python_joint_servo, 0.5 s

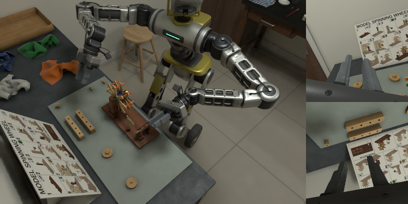R joints 98 51 -83 113 65 -81 74, 532 -200 206, 65 0 -76, 16 98 14, 40. L joints 76 66 -88 128 -16 -50 67, 537 197 219, 98 -22 1, -19 -85 -49, 21. Torso joints 305. Base. Camera 944 473 938, -52 -36 -77, -59 81 2
right.servo_j([1.715, 0.894, -1.449, 1.964, 1.129, -1.411, 1.296])
right.gripper.move(0.040)
left.servo_j([1.322, 1.160, -1.529, 2.240, -0.277, -0.869, 1.175])
left.gripper.move(0.021)
torso.move(0.305)
base.move(0.000, 0.000, 0.000)

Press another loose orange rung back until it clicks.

right.servo_j([1.716, 0.892, -1.450, 1.961, 1.131, -1.414, 1.296])
left.servo_j([1.320, 1.155, -1.530, 2.239, -0.281, -0.874, 1.173])
